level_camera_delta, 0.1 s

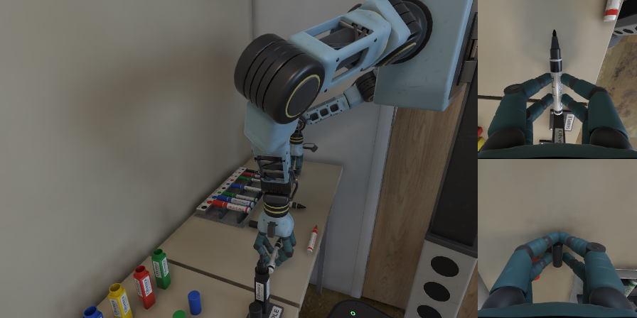R 226 557 1136, 0 100 0, -37 0 -93, 0, tips 19 -3 131, 19 8 131, -19 14 131, -19 -14 131. L 71 519 572, -2 100 0, 93 1 -36, 8, tips 19 11 129, 19 -13 131, -19 -12 131, -19 12 130. Base. Camera 576, -2 40 92, 100 4 0

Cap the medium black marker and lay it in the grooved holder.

R500467498501497499500t500508497i500488495m500488495r500512496 L528493547500490508492t500463469i500550445m500549445r500451447 B500500500
